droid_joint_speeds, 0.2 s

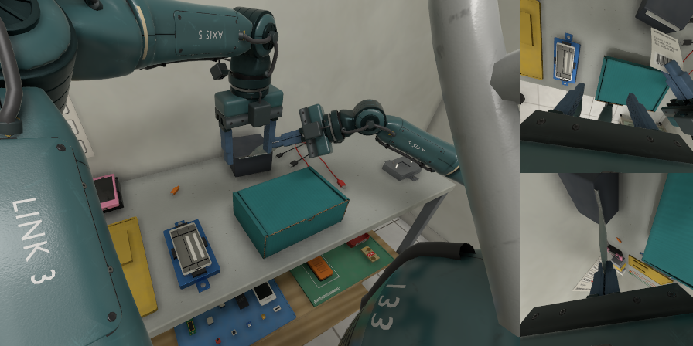R joints 61 44 -53 105 -102 47 118, 556 -66 171, 50 74 -45, -66 -1 -75, 0. L joints 128 12 -117 80 -50 82 64, 478 35 216, 1 0 -100, 14 -99 0, 76. Torso joints 294. Base. Camera 79 184 499, 72 -31 -62, -37 -93 4

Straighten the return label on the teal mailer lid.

[-0.67, 0.69, 0.15, 1.16, -0.65, -0.69, 0.14, 1.00, -0.01, -0.03, 0.01, -0.05, 0.00, 0.01, 0.00, 0.31, 0.000, 0.000, 0.000, 0.00]
